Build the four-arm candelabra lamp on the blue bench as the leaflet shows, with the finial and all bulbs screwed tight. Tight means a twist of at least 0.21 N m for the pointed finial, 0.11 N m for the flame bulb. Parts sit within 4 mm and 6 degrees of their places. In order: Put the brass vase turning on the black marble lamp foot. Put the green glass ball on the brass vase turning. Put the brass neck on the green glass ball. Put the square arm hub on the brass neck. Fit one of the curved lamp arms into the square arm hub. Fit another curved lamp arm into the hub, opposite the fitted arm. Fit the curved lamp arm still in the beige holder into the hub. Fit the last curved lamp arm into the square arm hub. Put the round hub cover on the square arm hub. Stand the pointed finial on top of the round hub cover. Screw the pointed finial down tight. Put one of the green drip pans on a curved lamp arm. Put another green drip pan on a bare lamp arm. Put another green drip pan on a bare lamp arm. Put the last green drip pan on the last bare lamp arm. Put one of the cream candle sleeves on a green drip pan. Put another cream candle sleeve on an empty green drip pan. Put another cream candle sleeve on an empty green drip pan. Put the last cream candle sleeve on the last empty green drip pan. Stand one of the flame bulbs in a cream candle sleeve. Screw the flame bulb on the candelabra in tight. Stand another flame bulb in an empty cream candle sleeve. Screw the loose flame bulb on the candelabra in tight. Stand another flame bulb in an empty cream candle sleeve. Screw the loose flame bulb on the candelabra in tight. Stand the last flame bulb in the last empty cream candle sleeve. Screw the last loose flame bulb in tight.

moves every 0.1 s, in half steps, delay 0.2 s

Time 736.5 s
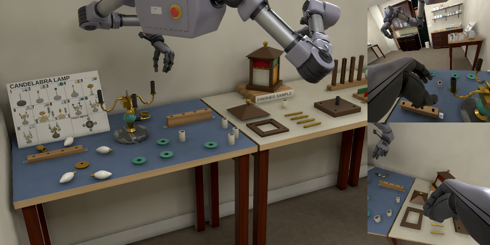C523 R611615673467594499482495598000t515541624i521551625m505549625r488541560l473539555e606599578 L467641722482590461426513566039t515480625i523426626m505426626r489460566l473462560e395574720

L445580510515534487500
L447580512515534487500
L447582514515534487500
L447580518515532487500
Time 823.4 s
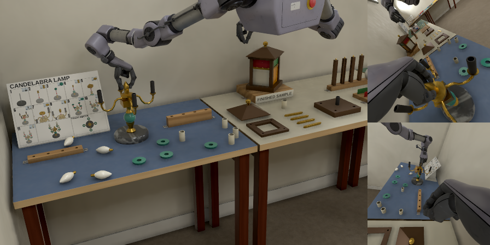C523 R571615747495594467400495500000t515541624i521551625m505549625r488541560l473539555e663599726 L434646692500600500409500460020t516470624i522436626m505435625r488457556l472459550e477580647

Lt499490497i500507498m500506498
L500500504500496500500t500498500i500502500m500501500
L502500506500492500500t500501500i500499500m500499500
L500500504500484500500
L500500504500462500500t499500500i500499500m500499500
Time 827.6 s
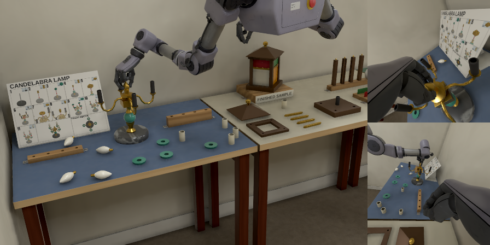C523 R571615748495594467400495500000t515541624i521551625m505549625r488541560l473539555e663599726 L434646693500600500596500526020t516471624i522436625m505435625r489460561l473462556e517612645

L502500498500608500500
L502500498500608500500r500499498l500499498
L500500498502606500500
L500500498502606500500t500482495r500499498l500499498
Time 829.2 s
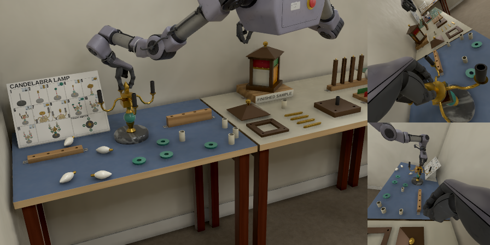C523 R571615748495594467400495500000t515541624i521551625m505549625r488541560l473539555e663599726 L434646692500600500414500449020t516470624i522436626m505435626r488457555l472460551e479587642

Lt498490497m500507497
hold
hold
L500500502500498500500t499493499i500505499m500504499
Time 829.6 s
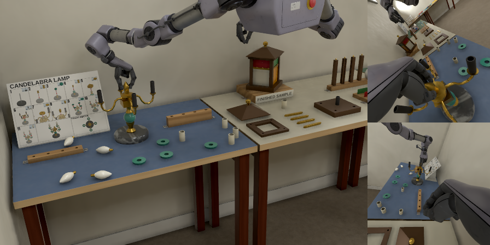C523 R571615748495594467400495500000t515541624i521551625m505549625r488541560l473539555e663599726 L434646692500600500408500460021t515471624i522436626m505435625r488457555l472460551e477580647

L500500504500496500500t500499500i500501500m500501500
L500500504500492500500t501500500i500499500m500499500
L500500504500484500500t500500499i500499500
L500500502500462500500t499500500i500499500m500499500
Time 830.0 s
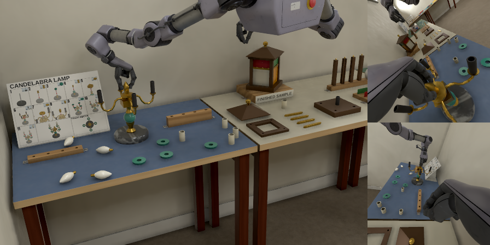C523 R571615748495594467400495500000t515541624i521551625m505549625r488541560l473539555e663599726 L434646692499600500410500457023t516473625i522435626m505435626r488457555l472460551e478582646

L500500502500440500500t499500500m500498500
L502502500500428498500t499503500i500496500m500495500
L502500500500414498500t500505500i501493499m500495500r500502504l500501503
L502500500502398500500t500505499i500495499r500503506l500501504
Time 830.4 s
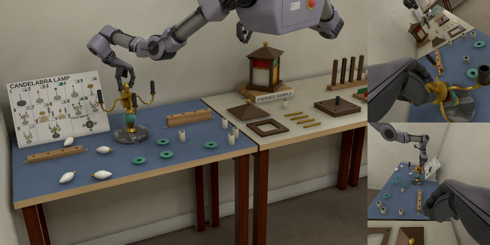C523 R571615748495594467400495500000t515541624i521551625m505549625r488541560l473539555e663599726 L434646693499600500431499428027t515475625i522433626m505432626r488457555l472460551e482596635

L504502500502392500500t500502500i500498500r500502508l500501505
L502502500502392500500t500499500i500501500l500501505
L500500502502390500500r500500504l500501504
L500500502502390500500l500501503
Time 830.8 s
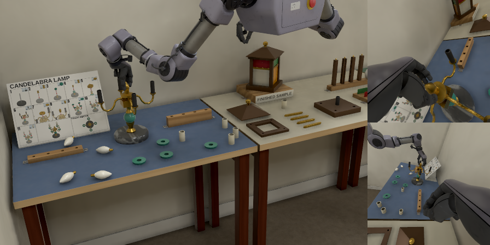C523 R571615748495594467400495500000t515541624i521551625m505549625r488541560l473539555e663599726 L434646692500600499499499400035t515478624i523428626m505429626r489460563l473461556e494612621

L498502502500392502500r500500502
L498502502500390502500
L498500502500390502500
L500500502498388502500
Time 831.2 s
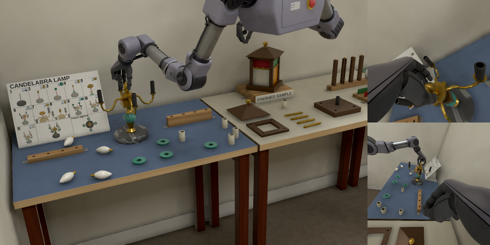C523 R571615748495594467400495500000t515541624i521551625m505549625r488541560l473539555e663599726 L434646693500600500570500429033t515477624i523429626m505429626r489460566l473462559e510619626

L498500502498392502500
L498500502498390500500
L498500502498390500500
L500500502498392502500
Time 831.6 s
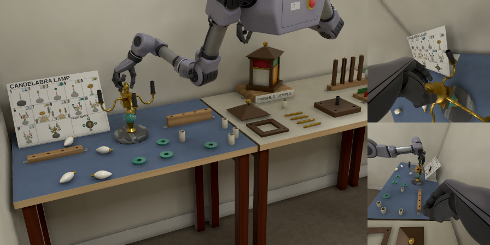C523 R571615748495594467400495500000t515541624i521551625m505549625r488541560l473539555e663599726 L434646693501600501600499501033t515477624i523429626m505429626r489460566l473462559e518616640

L500500502498390500500
L498498500498396500500
L498496500496436500500
L500498498496474500500
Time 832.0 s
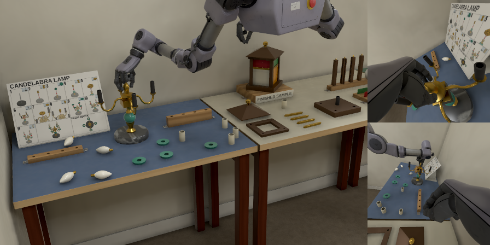C523 R571615748495594467400495500000t515541624i521551625m505549625r488541560l473539555e663599726 L433646693500600502572499570033t515477624i523429626m505429626r489460566l473462559e510604653

hold
hold
Lt500498500i500502500m500502500
Lt500495500i499506500m500506500
Lt500492500
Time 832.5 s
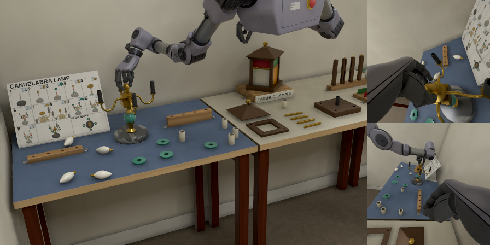C523 R571615748495594467400495500000t515541624i521551625m505549625r488541560l473539555e663599726 L433646693499600500563501577031t515476624i523430626m505430626r489460566l473462559e508601655

L500500500500502500500t500495500i499506500m500506500
L500500500500504500500t500501500i499506500m500506500
L500500500500506500500t500494498i500504499m500504498
L502500502500514500500t501482495i499508497m500508496r500500497l500500498
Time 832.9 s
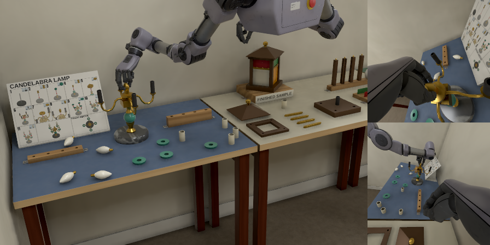C523 R571615748495594467400495500000t515541624i521551625m505549625r488541560l473539555e663599726 L433646693499600500565501576023t515474625i522436626m505435626r489460566l473462559e508602655

L502502502500528500500t503472490i499511495m500511494
L502500502500556500500t502472489i499513495m500513494r500500497l500500497
L502500500500582500500t502473490i499515495m500514494r500500497
L502500500500594500500l500500498
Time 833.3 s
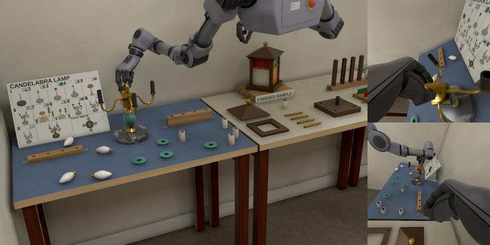C523 R571615748495594467400495500000t515541624i521551625m505549625r488541560l473539555e663599726 L434646693500600500580500560019t516470624i522436625m505435625r489460563l473462557e512606651

L500500500500600500500r500500497l500500498
L500500500500600500500r500500497l500500498
L502500500500598500500
L502500498500598500500r500499497l500499498
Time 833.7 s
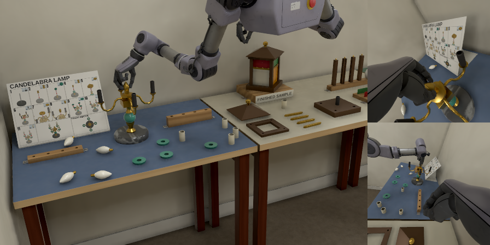C523 R571615748495594467400495500000t515541624i521551625m505549625r488541560l473539555e663599726 L434646693500600499600500495019t516470624i522436625m505436625r489460560l473462554e518616639

L500500498502598500500
L500500500502598500500
L500500500500594500500t499473489r500499499l500499498
L502498500500572498500
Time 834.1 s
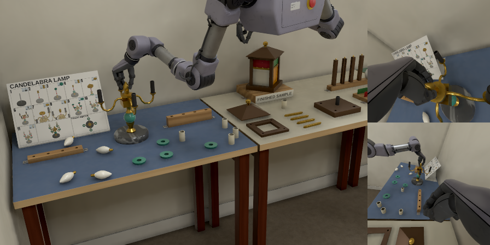C523 R571615748495594467400495500000t515541624i521551625m505549625r488541560l473539555e663599726 L434646692499600500573500431019t518470624i522436625m505436625r488459557l473461553e512619626

L500498500500544498500
L500498500502520498500
hold
hold
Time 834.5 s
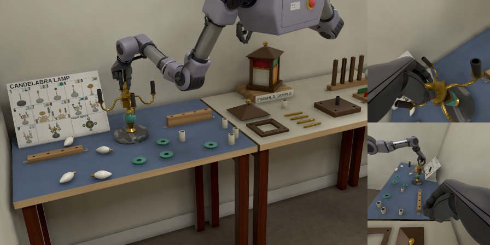C523 R571615748495594467400495500000t515541624i521551625m505549625r488541560l473539555e663599726 L434646692499600500544500410019t518470624i522436625m505436625r488458556l472461551e504618621

L500500502500526500500t498474490r500499500l500499500
L500498500500550500500
L500498500500540500500
hold
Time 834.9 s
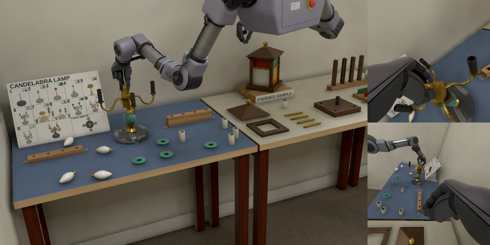C523 R571615748495594467400495500000t515541624i521551625m505549625r488541560l473539555e663599726 L434646692499600500528500404019t517470624i522436625m505436625r488457556l472460551e501616620

Lt496473489
hold
hold
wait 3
Lt495473489i499514495
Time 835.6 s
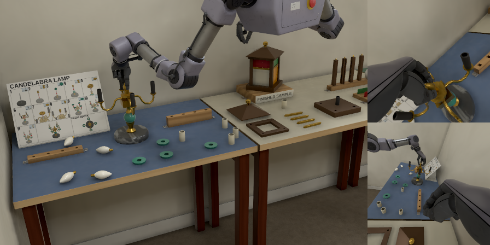C523 R571615748495594467400495500000t515541624i521551625m505549625r488541560l473539555e663599726 L434646692499600500521500402019t517470624i522436625m505436625r488457556l472460551e499615620

hold
hold
L498496500500528500500
L498496500500550500500
L496496500500542500500
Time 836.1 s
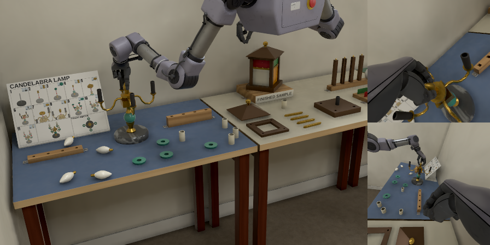C523 R571615748495594467400495500000t515541624i521551625m505549625r488541560l473539555e663599726 L435646692500600500515500401019t516470624i522437625m505435625r488457556l472460551e498615620

hold
hold
hold
L496496500500528500500
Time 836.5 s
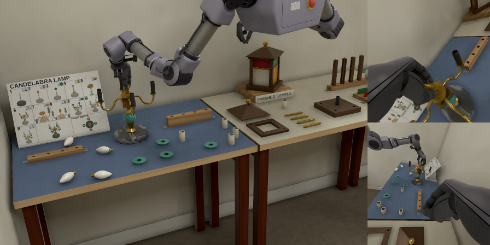C523 R571615748495594467400495500000t515541624i521551625m505549625r488541560l473539555e663599726 L434646692500600500498500400019t516470624i522437625m505436625r488457556l472460551e494612620

L496496500500550500500
L496496500500540500500
L496496500500518500500
Lt494474490i499512496
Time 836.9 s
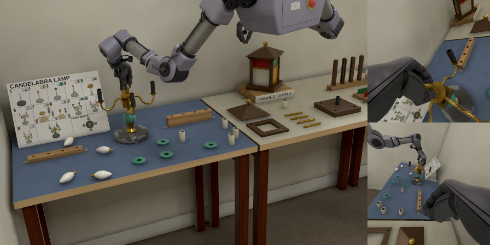C523 R571615748495594467400495500000t515541624i521551625m505549625r488541560l473539555e663599726 L434646692500600500476500403019t517470624i522437625m505436625r488457556l472460551e490609623

hold
L496496500500508502500
L496496500500530502500
L496496500500548500500
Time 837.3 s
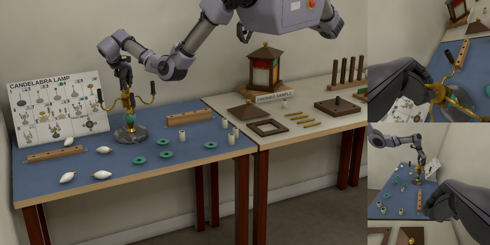C523 R571615748495594467400495500000t515541624i521551625m505549625r488541560l473539555e663599726 L434646692500600500473500404018t517470624i522437625m505435625r488457556l472460551e489608623

L496496500500538500500
L496496502500520500500t492474490
hold
hold
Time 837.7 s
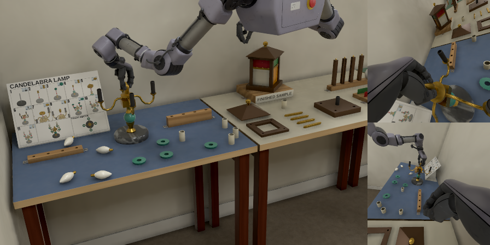C523 R571615748495594467400495500000t515541624i521551625m505549625r488541560l473539555e663599726 L434646692500600500452500412018t518470624i522437625m505436625r488457556l472460551e486604627

L496496502500528500500
L496496500500552500500
L496496502500542500500
Lt492475489i500509497m500516493
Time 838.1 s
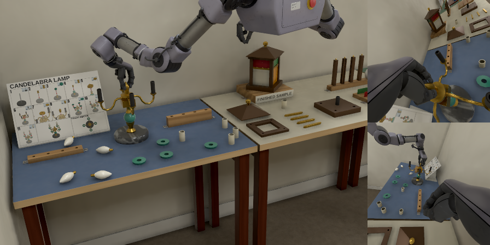C523 R571615747495594467400495500000t515541624i521551625m505549625r488541560l473539555e663599726 L434646691500600500435500424016t516469624i522440624m505435625r488457556l472460551e483599631

L500498506i500505498
Lt500475491i500504499m500515494
Lt504475491
Lt503483495i500501500m500510496
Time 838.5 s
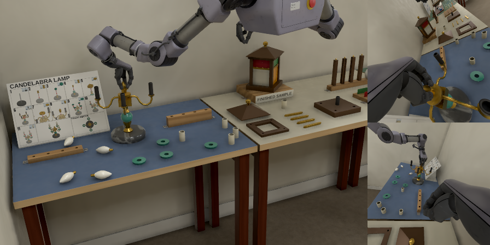C523 R571615747495594467400495500000t515541624i521551625m505549625r488541560l473539555e663599726 L433646691500600500432500427013t507470623i521448621m505435625r488457556l472460551e482597633

Lt501496499i500499500m500502499
Lt500500499i500497500m500499500
Lt499499499m500498500
Rt501504499 Lt499497499i500497500
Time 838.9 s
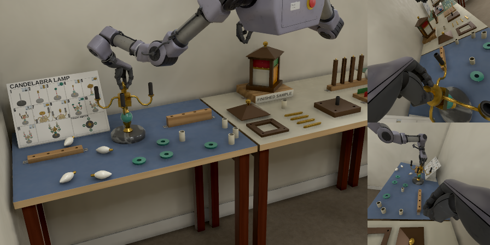C523 R571615747495594467400495500000t515541624i521551625m505549625r488541560l473539555e663599726 L433646691500600500432500427017t507474624i521448621m505437625r488457556l472460551e482597634

Lt499496499m500497500
Rt500503499 Lt499498499i500496501m500496500
Lt503501499i501490502m500494500r500501504l500501503
Lt506501500i501487503m500496500r500502506l500501504
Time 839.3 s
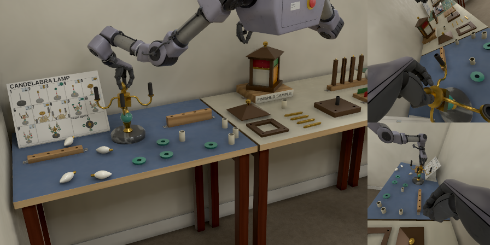C523 R571615748495594467400495500000t515541624i521551625m505549625r488541560l473539555e663599726 L434646691500600500432500427023t507477624i521445621m505433625r488457556l472460551e482597634

Lt508500500i501489503r500503507l500501504
Lt507499500i501493502r500501505l500501505
Lt503499500i500496501r500501504
Ll500501504
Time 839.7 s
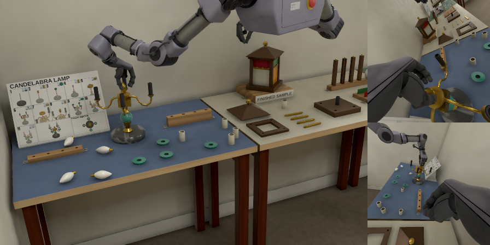C523 R571615748495594467400495500000t515541624i521551625m505549625r488541560l473539555e663599726 L434646692500600500432500427033t515478624i522431625m505429625r489460563l473461556e482597634

Lt499500501
Rt501504499
hold
hold
Rt500503499 L500502498
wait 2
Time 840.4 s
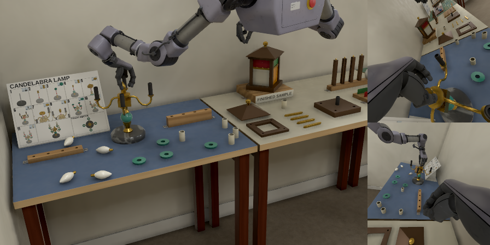C523 R571615748495594467400495500000t515541624i521551625m505549625r488541560l473539555e663599726 L434646692500600500432500427034t515478625i523429625m505429625r489460566l473462560e482597634

hold
L500456496500496502500t500502500i500497500m500498500
L503416486500490502500t500506500i501494500m500494500
L508420453500482500500t500509500i501491500m500491500
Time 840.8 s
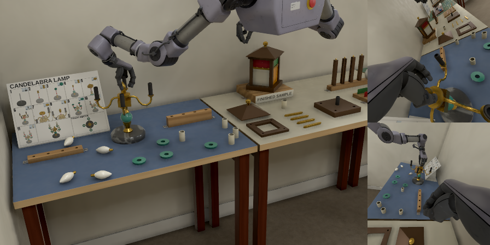C523 R571615748495594467400495500000t515541624i521551625m505549625r488541560l473539555e663599726 L434643692500600500432500426035t515478625i523429625m505428625r489460566l473462560e482598633

L520458422500478498500t500511500i501490500m500490500
L527502404500476498500t500511500i501489500m500489500
L526530400500476498500m500493500
L525552404500476498500
